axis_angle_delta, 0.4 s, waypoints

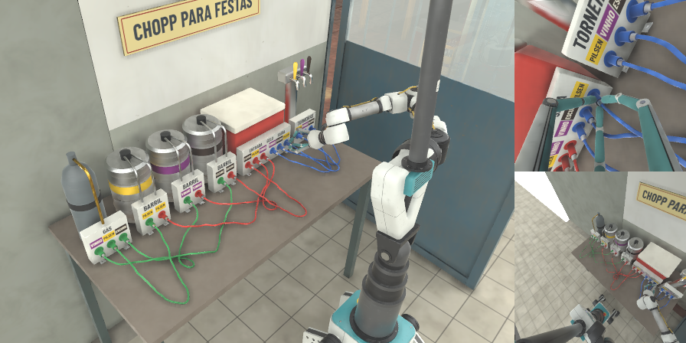R 679 -218 855, 82 1 -57, -57 9 -82, 13, tips 0 -15 198, 10 3 198, -11 5 198. Base. Camera -389 1072 1973, 56 -56 -61, -70 -71 1

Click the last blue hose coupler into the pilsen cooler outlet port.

position: -0.6 0.0 0.5; rotation: 0.00 1.00 -0.01 10.2; gripper: 3.8; thumb: 0.0 -0.8 0.2; index: 1.0 0.8 0.2; middle: -1.2 1.0 0.2
base: 0.0 0.0 0.0
